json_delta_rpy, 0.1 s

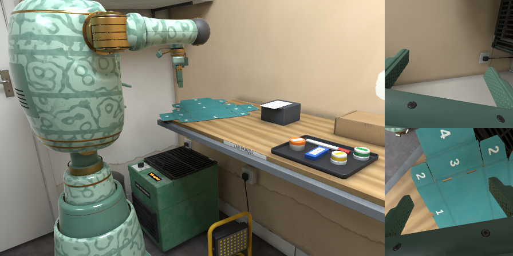R 488 8 179, 0 -1 -100, 58 82 -1, 110. L 425 419 75, 92 -20 -33, -29 20 -94, 110. Base. Camera -337 -1040 396, 61 73 -31, 75 -66 -5

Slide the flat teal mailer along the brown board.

{"left": {"position": {"x": -0.5, "y": -20.3, "z": -2.2}, "rotation": {"roll": -1.8, "pitch": -0.5, "yaw": -1.9}}}
